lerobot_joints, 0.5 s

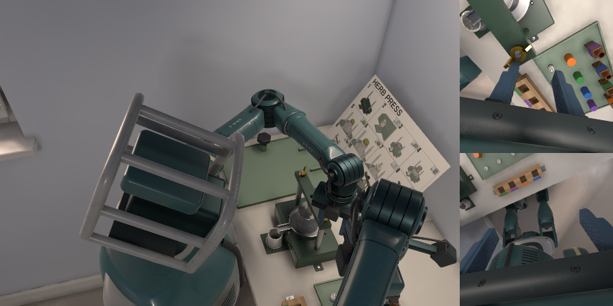R joints 157 31 -112 94 -34 103 -121, 327 -132 511, 0 0 -100, 0 -100 0, 110. L joints 87 50 -79 116 -88 98 -57, 404 186 214, 1 -1 -100, 83 -55 1, 45. Torso joints 410. Base. Camera 121 -436 1151, 3 69 -73, 100 -6 -1
{"right_j1.pos": 156.5, "right_j2.pos": 30.8, "right_j3.pos": -112.1, "right_j4.pos": 94.1, "right_j5.pos": -34.1, "right_j6.pos": 103.2, "right_j7.pos": -121.5, "right_grip.pos": 100, "left_j1.pos": 87.1, "left_j2.pos": 49.7, "left_j3.pos": -79.3, "left_j4.pos": 116.5, "left_j5.pos": -88.4, "left_j6.pos": 97.7, "left_j7.pos": -57.0, "left_grip.pos": 41, "t1.pos": 409.8, "forward.pos": 0.0, "left.pos": 0.0, "turn_left.pos": 0.0}

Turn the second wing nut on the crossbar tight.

{"right_j1.pos": 156.5, "right_j2.pos": 30.9, "right_j3.pos": -112.1, "right_j4.pos": 94.1, "right_j5.pos": -34.1, "right_j6.pos": 103.2, "right_j7.pos": -121.5, "right_grip.pos": 100, "left_j1.pos": 86.4, "left_j2.pos": 53.4, "left_j3.pos": -78.9, "left_j4.pos": 112.4, "left_j5.pos": -88.8, "left_j6.pos": 98.0, "left_j7.pos": -64.8, "left_grip.pos": 42, "t1.pos": 409.8, "forward.pos": 0.0, "left.pos": 0.1, "turn_left.pos": 0.0}
